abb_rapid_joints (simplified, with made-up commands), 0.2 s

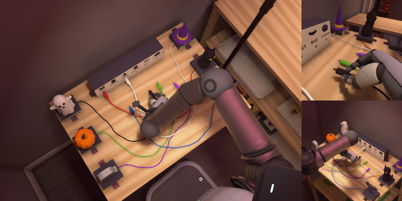R joints 99 16 42 103 58 89 29, 506 -130 40, 65 -8 -76, -12 -99 0, 2, tips 14 30 104, 14 51 106, 5 37 54, -8 35 48. Torso joints 763. Base. Camera 270 95 1064, 21 -19 -96, -63 -77 1
MoveAbsJ [99.0,15.5,41.8,102.9,58.3,88.9,28.9], v10, fine, tool0;
g_MoveTo 1.7;
Set_thumb [13.6,29.7,104.4];
Set_index [13.9,50.7,105.9];
Set_middle [5.3,37.1,53.6];
Set_ring [-8.5,34.7,48.2];
Set_torso [763.0];
Set_base [0.0,0.0,0.0];

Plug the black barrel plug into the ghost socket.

MoveAbsJ [97.8,14.6,41.7,89.6,58.3,81.4,18.1], v300, fine, tool0;
g_MoveTo 0.0;
Set_thumb [13.6,37.7,102.4];
Set_index [14.2,41.5,102.6];
Set_middle [5.2,37.9,52.7];
Set_ring [-8.5,35.7,47.2];
Set_base [0.0,0.1,0.0];
